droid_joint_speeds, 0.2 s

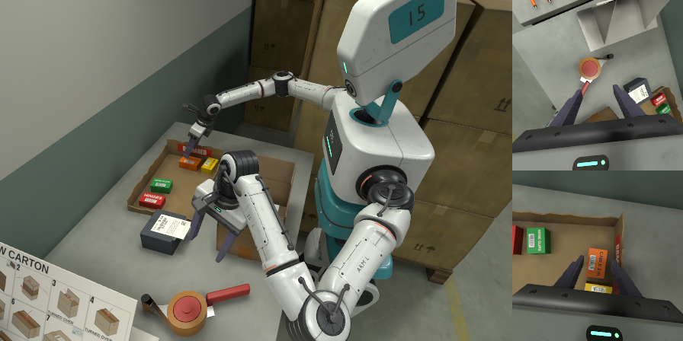R joints 78 48 -92 75 70 -63 -134, 625 -361 91, 35 -8 -93, -22 -97 0, 65. L joints 74 57 -54 119 81 -107 -64, 445 270 278, 24 0 -97, 85 -49 21, 75. Torso joints 399. Base. Camera 366 755 911, -2 -78 -62, -99 -5 10

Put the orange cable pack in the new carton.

[-0.26, -0.11, -0.03, -0.18, -0.12, 0.27, 0.04, 0.49, 0.00, 0.01, 0.01, 0.01, 0.01, 0.00, 0.00, 0.41, 0.000, 0.000, 0.000, 0.00]
